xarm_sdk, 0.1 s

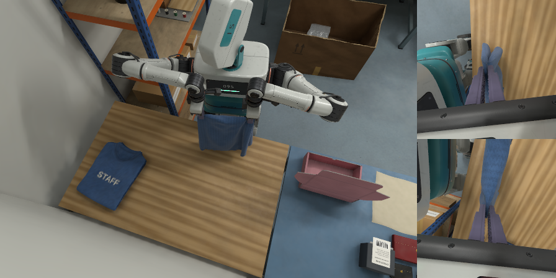R 265 -113 366, -4 1 -100, 100 0 -4, 7. L 262 115 367, -4 0 -100, 100 0 -4, 8. Base. Camera 835 65 1397, -40 -11 -91, -14 99 -6
right.set_servo_cartesian([264.7, -113.0, 366.1, -177.9, -0.3, 89.9])
right.set_gripper_position(46)
left.set_servo_cartesian([262.1, 114.8, 366.5, -177.9, -0.2, 90.2])
left.set_gripper_position(53)
base.move(0.0, 0.0, 0.0)

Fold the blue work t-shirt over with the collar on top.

right.set_servo_cartesian([257.3, -112.9, 360.1, -177.2, 0.0, 89.9])
right.set_gripper_position(50)
left.set_servo_cartesian([255.6, 114.5, 360.5, -177.2, -0.2, 90.2])
base.move(0.1, 0.0, 0.0)
